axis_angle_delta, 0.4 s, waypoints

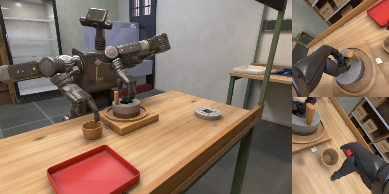R 429 -311 97, 0 0 -100, 89 45 0, 96, tips 15 -12 123, 24 105 124, 6 105 125, -10 40 66, -22 39 59. L 404 -82 120, 0 0 -100, -98 -21 0, 23, tips 15 -28 124, 24 -65 125, 6 -66 125, -10 -40 62, -21 -40 55. Base. Camera 1059 -586 394, -68 66 -31, 70 72 1

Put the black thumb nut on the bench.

right position: 0.0 0.0 0.0; thumb: 0.0 0.1 0.0; index: 0.0 0.0 0.0; middle: 0.0 0.0 0.0; ring: 0.0 0.0 0.0; little: 0.0 0.1 -0.1
left position: 0.0 0.0 0.2; rotation: 0.00 0.00 1.00 26.2; gripper: 0.8; thumb: 0.1 -1.9 -0.5; index: -0.1 1.0 -0.3; middle: 0.0 1.0 -0.3; ring: 0.0 -0.1 -0.4; little: 0.0 0.0 -0.2
base: 0.0 0.0 0.0
